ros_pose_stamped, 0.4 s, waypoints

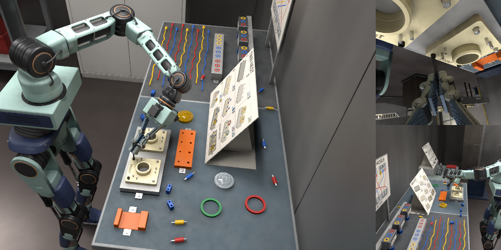R 370 -109 98, -49 -61 -63, 82 -57 -9, 4. Base. Camera 589 -889 1001, -4 71 -70, 99 9 4
pose: {position: {x: 0.3698, y: -0.1091, z: 0.0975}, orientation: {x: 0.791, y: 0.435, z: -0.398, w: 0.164}}
gripper: {position: 0.0044}
base: {forward: 0.0000, left: 0.0000, turn_left: 0.000}

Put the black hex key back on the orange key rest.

pose: {position: {x: 0.3743, y: -0.1488, z: 0.1244}, orientation: {x: 0.738, y: 0.541, z: -0.396, w: 0.073}}
gripper: {position: 0.0000}
base: {forward: -0.0002, left: 0.0000, turn_left: 0.000}
